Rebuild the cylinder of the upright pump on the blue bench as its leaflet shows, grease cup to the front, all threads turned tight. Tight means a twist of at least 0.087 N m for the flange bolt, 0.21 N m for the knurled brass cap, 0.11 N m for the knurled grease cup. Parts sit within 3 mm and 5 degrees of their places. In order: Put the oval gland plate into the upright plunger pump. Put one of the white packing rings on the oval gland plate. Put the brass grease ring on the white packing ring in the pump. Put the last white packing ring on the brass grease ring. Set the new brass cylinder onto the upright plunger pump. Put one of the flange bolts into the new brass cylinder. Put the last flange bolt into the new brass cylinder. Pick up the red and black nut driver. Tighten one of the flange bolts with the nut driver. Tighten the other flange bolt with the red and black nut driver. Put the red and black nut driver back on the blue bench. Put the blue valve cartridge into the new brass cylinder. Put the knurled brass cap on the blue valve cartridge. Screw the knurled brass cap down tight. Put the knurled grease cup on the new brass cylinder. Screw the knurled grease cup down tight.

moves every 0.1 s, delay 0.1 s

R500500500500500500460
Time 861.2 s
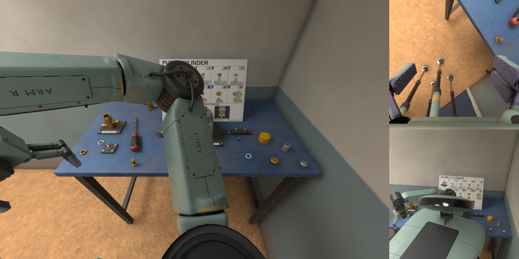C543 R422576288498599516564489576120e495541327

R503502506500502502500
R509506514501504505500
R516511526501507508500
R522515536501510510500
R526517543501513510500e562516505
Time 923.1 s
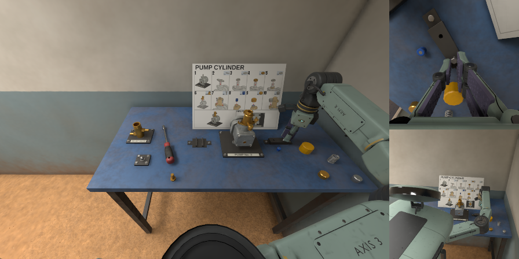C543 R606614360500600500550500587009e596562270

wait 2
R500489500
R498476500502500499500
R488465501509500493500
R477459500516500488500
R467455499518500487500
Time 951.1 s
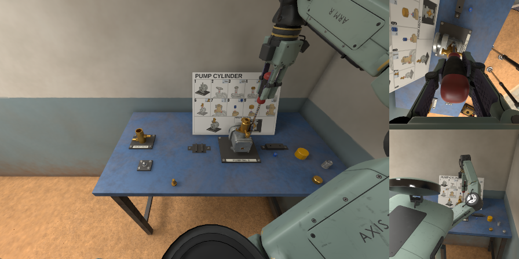C543 R562558358500600499527499404027e580530277

R500501500501560500500e500498497
R500501500501560500500
R500501501500559500500e497493495
R500501501500546500500e500499499
R501501501500523500500
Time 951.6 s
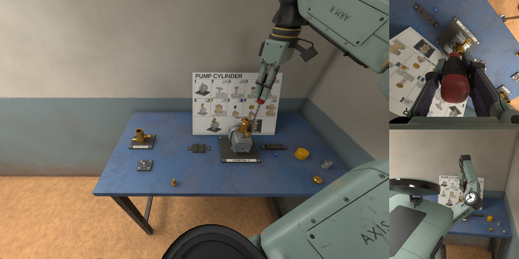C543 R561559358500600499420500440027e579528275

hold
R500501500
hold
R500501500500500500519
hold
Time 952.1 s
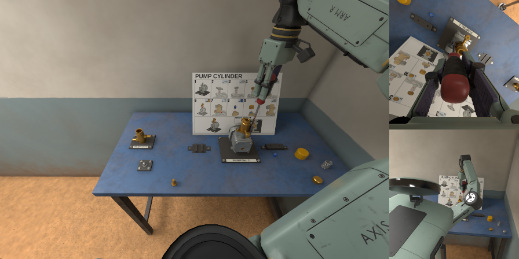C543 R561559358500600499414500449027e579528275

hold
hold
hold
hold
R500500500500486500500
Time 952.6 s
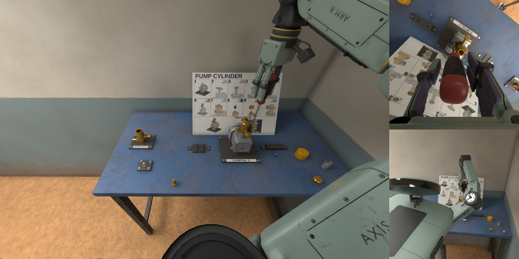C543 R561559358500600499414499449046e579528275

R500500500500463500500
R500500500500447500500
R500500500500441500500
R500500500500441500500e507519511
R500500500500442500500
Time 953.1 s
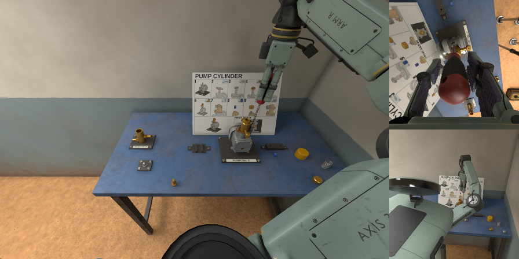C543 R561559358500600499478499402046e582533278

R500500500500442500500e503510507
R500500500500441500500e501504502
R500500500500440500500e500501501
R500500500500441500500e500500500
R500500500500442500500e500500500
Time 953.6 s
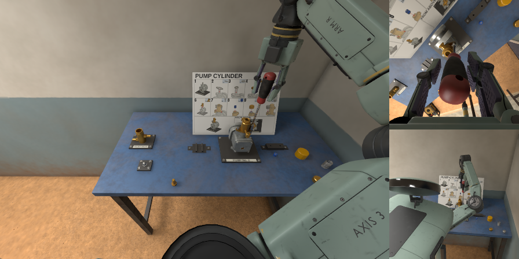C543 R562558358500600500571500429046e583538281

R500500500500441500500e500499500
R500500500500441500500e501500500
R500500500500442500500e501501500
R500500500500442500500e500501500
R500500500500441500500e500501500
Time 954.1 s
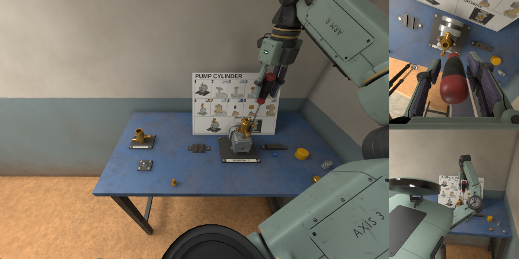C543 R562559358500600500591500542046e584539281

R500500500500442500500e500500500
R500500500500442500500e500499500
R500500500500441500500e500500500
R500500500500440500500e500500501
R500500500500441500500e500500500
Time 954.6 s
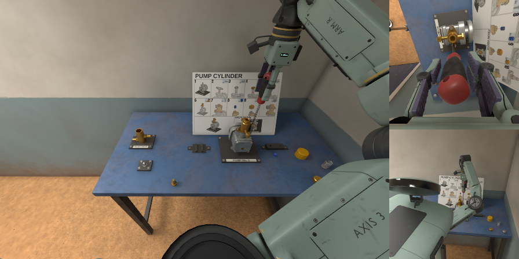C543 R562558358500600500503500600046e584539281

R500500500500440500500e500500500
R500500500500441500500e500500500
R500500500500442500500e500500500
R500500500500441500500e500499500
R500500500500441500500e499499500
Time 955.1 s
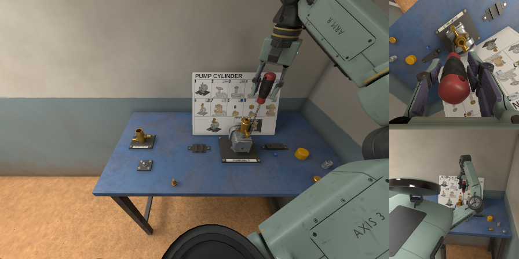C543 R562559358499600500411499546046e584539281

R500500500500455500476e499499500
R500500500500478500500
hold
hold
hold
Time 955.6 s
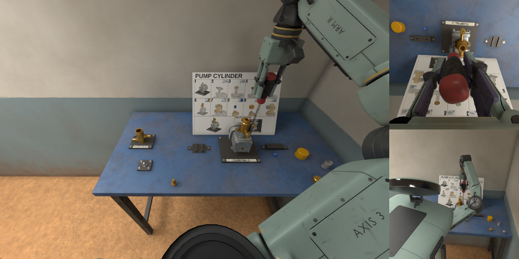C543 R562558358499600500400499494030e584539281

hold
hold
hold
R500500500500514500490
R500500500500537500500
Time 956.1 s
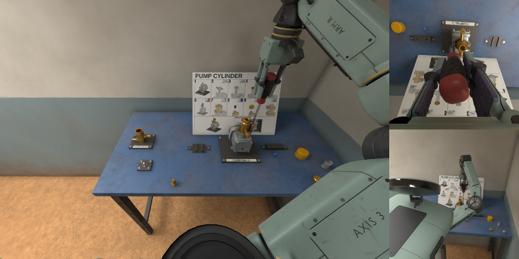C543 R562558358499600500400499495030e584539281

R500500500500553500500
R500500500500558500500
R500500500500559500500e492481489
R500500500500558500500e496489495
R500500500500559500500e498495498
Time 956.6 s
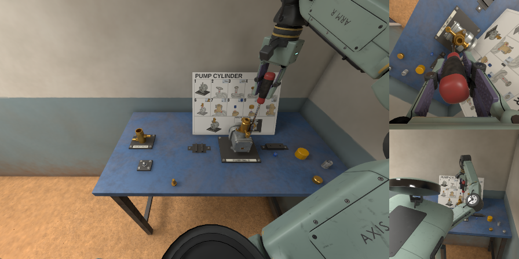C543 R562558358500600501444499583030e581532276

R500500500500559500500e500499500
R500500500500558500500e500501501
R500500500500558500500e499499500
R500500500500559500500e500501501
R500500500500559500500e500499500
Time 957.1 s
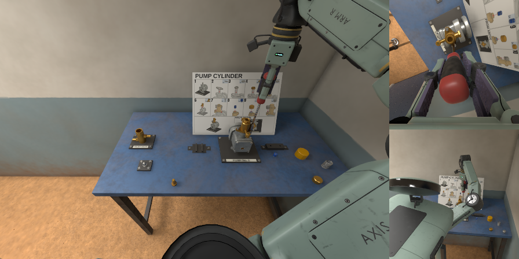C543 R562558358501600501550499586030e580531276

R500500500500558501500e500500501
R500500500500559501500e500500500
R499500500500559500500e499500500
R499500500500558500500e500502501
R499500500500558500500e499499500
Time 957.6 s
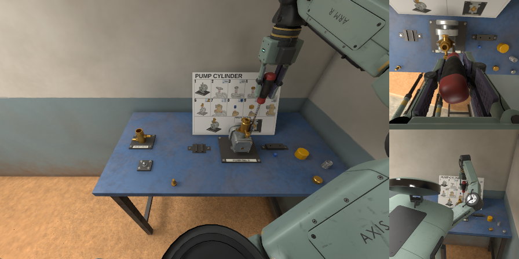C543 R562558358501600500600499493030e580530276

R500500500500559501500e501501500
R500500500501560501500e501500499
R500500500501559500500e501501500
R499500501500560500500e500501501
R500500501500560500500e500500500
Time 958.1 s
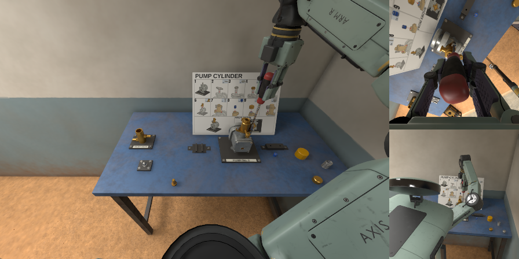C543 R562558358501600499538499408030e580530276

R500500500501560500500e501501499
R500500500501558500500e500498497
R500500501501559500500
R500500501500560500500e496492495
R500500500500544500500e500499498
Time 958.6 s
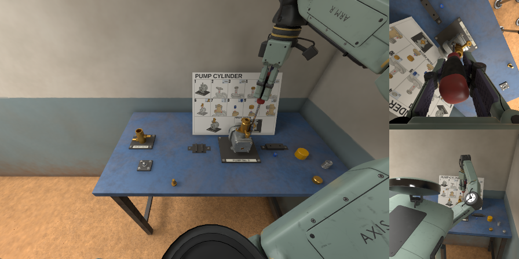C543 R561559358500600499441499419030e579528275

R501500500500521500500
hold
hold
hold
R500500500500500500516
hold
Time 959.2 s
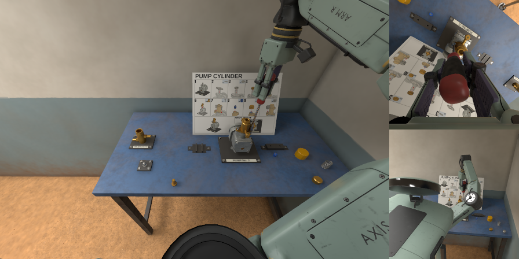C543 R562559358499600499414499449030e579528275

hold
hold
hold
hold
R500500500500487500500
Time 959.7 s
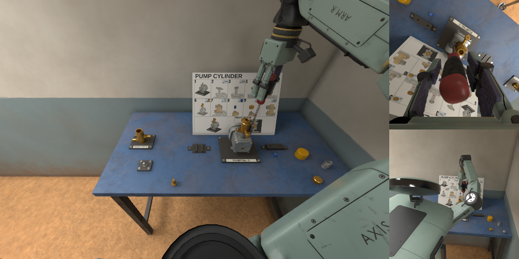C543 R562559358499600500414499449046e579528275

R500500500500463500500
R500501500500447500500
R500501500500442500500
R500500500500442500500e507519510
R499500500500441500500
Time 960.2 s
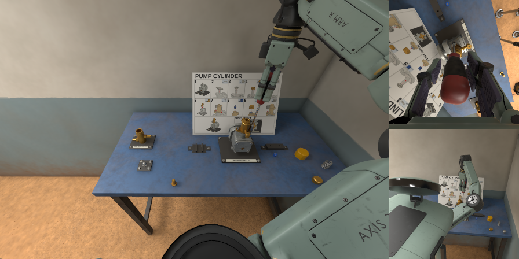C543 R562559358500600499467499406046e582534278

R500500500500441500500e503510506
R500500500500441500500e501503502
R500500500500442500500e500500500
R500500500500441500500e500501499
R500500500500441500500e501502498
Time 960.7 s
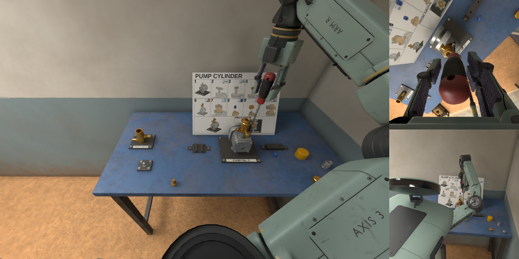C543 R562559358500600499570499429046e583538281

R500500500500440500500e501501499
R500500500500440500500e501500499
R500500500500441500500e501501499
R500500500500441500500e500500499
R500500500500441500500e500501499
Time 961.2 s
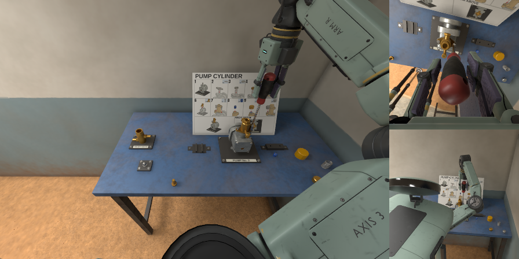C543 R562559358501600500595499532046e584539281

R500500500500442500500e500500500
R500500500500441500500e501501500
R500500500500441500500e501501500
R500500500500440500500e500500500
R500500500500442500500e500500500
